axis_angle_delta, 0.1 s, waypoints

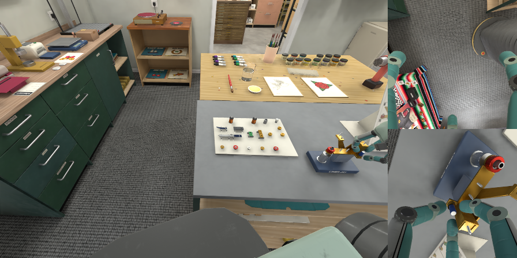R 244 -691 109, 17 -6 -98, 92 -34 18, 25, tips 0 -19 146, 18 10 147, -19 11 147. L 336 442 397, 0 0 -100, 0 -100 0, 142, tips 0 82 147, 71 -41 147, -71 -41 147. Base. Head -18 45. Camera 100 -26 565, 67 -22 -71, -31 -95 0

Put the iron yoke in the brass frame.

right position: -1.2 0.4 3.2; gripper: 2.3; thumb: 0.0 0.0 0.0; index: -0.2 0.0 0.0; middle: 0.1 0.0 0.0
left position: 0.0 0.0 0.0; rotation: -0.58 -0.81 0.06 0.1
base: 0.0 0.0 0.0
head: 1.0 -0.3
